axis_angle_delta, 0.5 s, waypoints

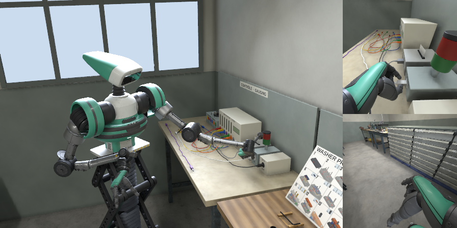R 277 -196 91, 60 0 -80, -1 -100 -1, 72, tips 15 -12 123, 15 106 124, 6 43 74, -10 40 66, -22 39 60. L 458 602 61, 15 60 -79, 96 -29 -4, 3, tips 10 -40 121, 14 -71 126, 7 -44 63, -10 -43 56, -22 -41 51. Base. Camera 1246 -833 850, -68 67 -30, 71 70 -5

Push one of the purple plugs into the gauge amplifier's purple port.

right gripper: 7.1; thumb: 0.0 0.0 0.0; index: 0.0 0.0 0.0; middle: 0.0 0.0 0.0; ring: 0.0 0.0 0.0; little: 0.0 0.0 0.0
left position: -4.1 -9.1 5.8; gripper: 1.2; thumb: 0.6 1.3 0.4; index: 0.1 0.5 -0.1; middle: 0.0 0.1 1.1; ring: 0.0 0.2 0.9; little: 0.1 0.2 0.7
base: 0.0 0.0 0.0
